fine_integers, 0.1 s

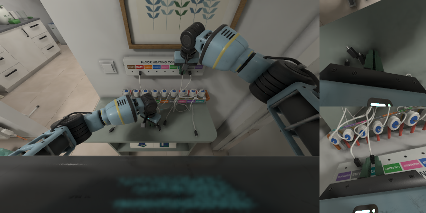R 637 -127 268, 34 -1 -94, 0 100 -1, 12. L 442 53 15, 0 0 -100, 52 85 0, 4. Base. Head 0 51. Camera 101 0 605, 64 0 -77, 0 -100 0
63658,-12669,26787,-66,27959,-112,1250,44164,5288,1456,8483,30223,-17,367,0,0,0,2,8829

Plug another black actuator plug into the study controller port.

65053,-12753,26572,-46,27601,-62,0,44435,5341,1243,8496,30260,-37,0,-9,-2,-1,-7,8810
